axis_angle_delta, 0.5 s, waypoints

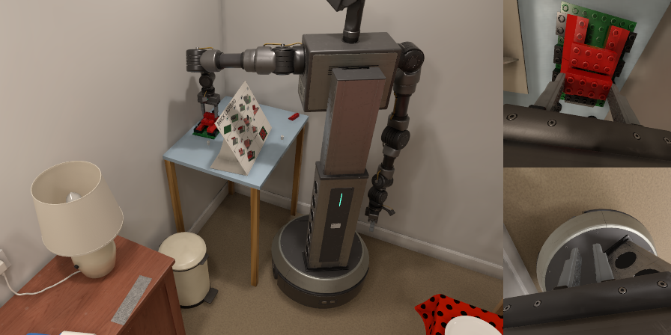R -71 -235 451, -16 0 -99, -89 43 14, 20. L 400 590 886, 0 0 -100, 41 91 0, 62. Base. Camera -1472 482 2042, 77 -5 -63, -6 -100 0

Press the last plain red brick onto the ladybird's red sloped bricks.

right position: 0.0 0.0 0.0
left position: 0.0 0.1 -1.4; rotation: 0.72 0.69 0.09 0.5; gripper: 5.2
base: 0.0 0.0 0.0
